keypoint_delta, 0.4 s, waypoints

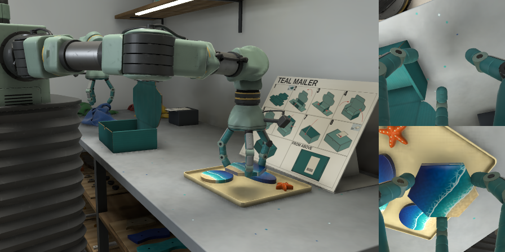R 136 258 908, 0 100 0, -87 0 -48, 82, tips 0 -48 146, 44 25 146, -41 24 146. L -382 180 1625, 0 100 0, -62 0 78, 71, tips 0 44 147, 38 -22 147, -37 -22 147. Base. Camera 330, 0 18 98, 100 0 0

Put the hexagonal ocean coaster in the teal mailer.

R445448564488500492513500508t500510499i486492498m513492498 L499500500499500504504500497t500500500i501499500m500500500 B500500500
